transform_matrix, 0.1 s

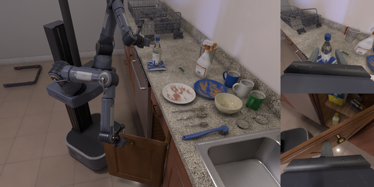R 497 -177 548, 4 61 -79, 99 -12 -4, 0. L 393 299 1025, 10 91 -39, 99 -11 0, 54. Camera 989 -775 1555, -41 66 -62, 85 53 0
right matrix: 0.117 0.992 0.043 0.497 0.784 -0.119 0.610 -0.177 0.610 -0.038 -0.791 0.548; gripper: 0.000
left matrix: 0.047 0.994 0.103 0.393 0.390 -0.113 0.914 0.299 0.919 -0.003 -0.393 1.025; gripper: 0.054

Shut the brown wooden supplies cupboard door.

right matrix: 0.132 0.991 -0.002 0.483 0.767 -0.100 0.633 -0.132 0.628 -0.085 -0.774 0.548
left matrix: 0.046 0.993 0.104 0.393 0.389 -0.114 0.914 0.299 0.920 -0.001 -0.392 1.025
